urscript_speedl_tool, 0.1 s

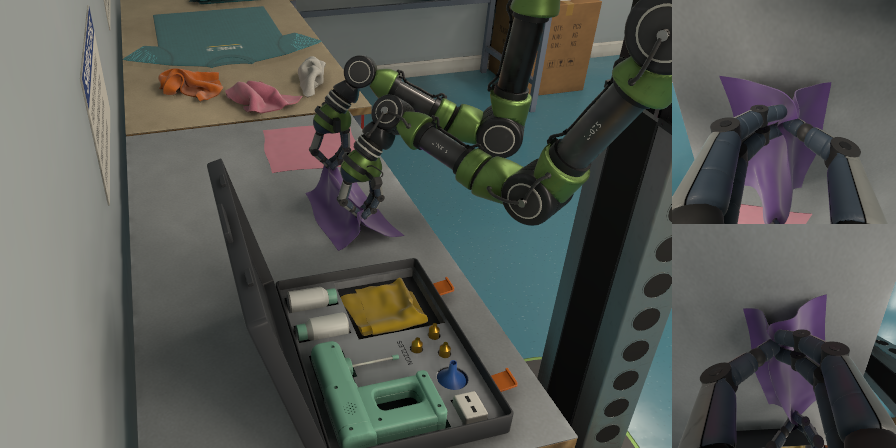R -7 791 1450, 2 100 1, 95 -2 30, 0, tips 0 -13 142, 12 -1 142, -12 -4 144. L 55 816 1265, 1 100 1, -95 1 -32, 0, tips 0 7 142, 12 -5 143, -12 -4 146. Base. Camera 884, 0 56 83, 100 0 0

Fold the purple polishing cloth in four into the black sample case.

speedl(in_tool([0.001, -0.005, -0.031, 0.00, 0.00, 0.00]), a=5) # right
rq_move(255) # right
set_thumb([0.000, 0.000, 0.000]) # right
set_index([0.000, 0.000, 0.000]) # right
set_middle([0.000, 0.000, 0.000]) # right
speedl(in_tool([0.013, 0.014, -0.074, 0.00, 0.00, 0.06]), a=5) # left
rq_move(255) # left
set_thumb([0.000, 0.000, 0.000]) # left
set_index([0.000, 0.014, 0.003]) # left
set_middle([0.000, 0.000, 0.000]) # left
set_base([0.000, 0.000, 0.00])
